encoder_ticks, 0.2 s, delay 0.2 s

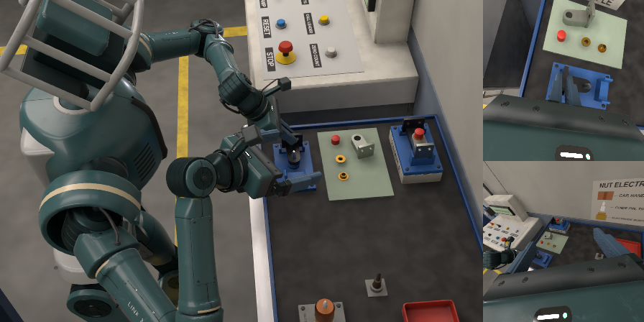R joints 65 55 -17 139 -106 85 39, 411 -175 353, 79 46 -40, 50 -87 -1, 110. L joints 55 43 -65 131 -144 96 73, 442 143 59, 58 -1 -81, -1 -100 1, 7. Torso joints 466. Base. Camera 334 -886 1173, -1 66 -75, 100 -6 -7
2788,2679,1855,3625,839,3017,2487,110,2679,2539,1309,3543,407,3145,2878,7,466,0,0,2048

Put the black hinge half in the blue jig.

2788,2679,1854,3625,838,3017,2487,110,2666,2543,1300,3541,391,3131,2880,0,466,0,0,2048
